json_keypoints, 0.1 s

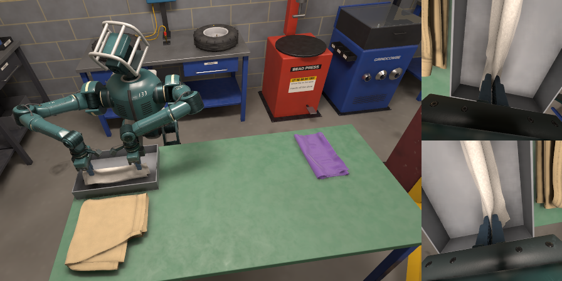R 427 -190 901, 1 1 -100, 100 5 1, 4. L 418 32 902, 1 0 -100, -100 -5 -1, 5. Base. Camera 1258 351 1823, -73 2 -69, 8 100 -5
{"right": {"points": [426.6, -191.5, 1021.0, 415.1, -190.5, 901.0, 439.3, -189.3, 901.1]}, "left": {"points": [417.1, 32.0, 1021.6, 405.5, 31.6, 901.5, 430.4, 32.8, 901.7]}, "base": [0.0, 0.0, 0.000]}

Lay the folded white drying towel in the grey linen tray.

{"right": {"points": [428.5, -191.5, 1018.0, 419.0, -190.5, 898.0, 439.8, -189.4, 898.1]}, "left": {"points": [419.3, 31.9, 1018.6, 408.2, 31.5, 898.5, 432.1, 32.7, 898.7]}, "base": [0.0, 0.2, 0.000]}
